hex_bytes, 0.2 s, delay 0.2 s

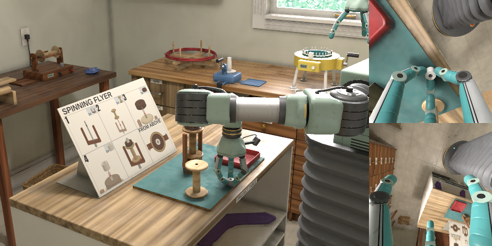R 619 332 1744, 0 100 0, -67 0 -75, 142, tips 0 -82 147, 71 41 147, -71 41 147. L 143 713 1362, 0 100 -1, 81 0 -59, 19, tips 0 18 146, 15 -9 146, -14 -8 146. Base. Camera 745, 0 36 93, 100 0 0

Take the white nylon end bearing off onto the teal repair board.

80080080080080080000080080080080080080080080080080A7B66A2800800800C0980083C8008397E27FF7BF7DF7FF800800800
